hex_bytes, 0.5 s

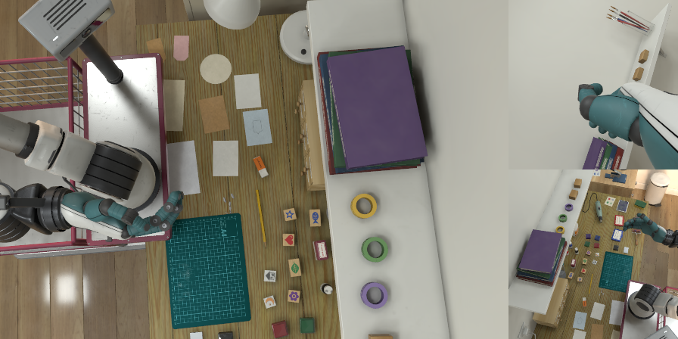R -137 658 93, 76 -16 63, 65 11 -75, 0, tips 51 87 73, 21 83 125, 4 83 125, -12 84 122. Camera 1376, 0 99 16, 100 0 0

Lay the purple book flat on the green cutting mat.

7D385F9CD8BC5C662EFFF80B80F803800800800800800800800800800
